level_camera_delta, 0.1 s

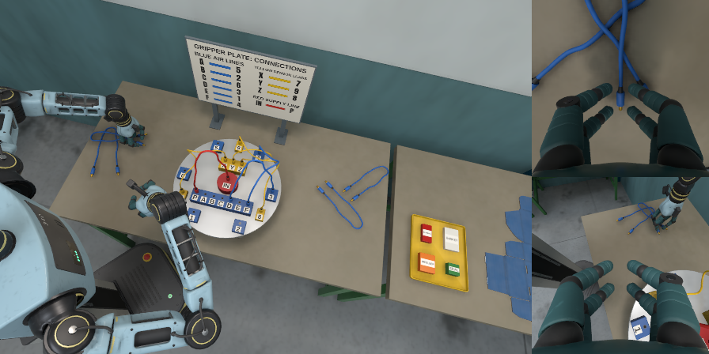R -314 882 323, -56 73 38, 52 -4 85, 17, tips 18 -17 131, 19 17 131, -19 17 131, -19 -17 131. L -473 1123 669, 0 100 0, 32 0 95, 20, tips 19 18 131, 19 -18 131, -19 -18 131, -19 18 131. Base. Camera 1939, 6 91 41, 100 -7 0

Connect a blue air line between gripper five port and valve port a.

R500500500500500500501t500500500i500501500r500500499 L501517500500500500501t500500500i500500500m500501500r500500500 B500500500
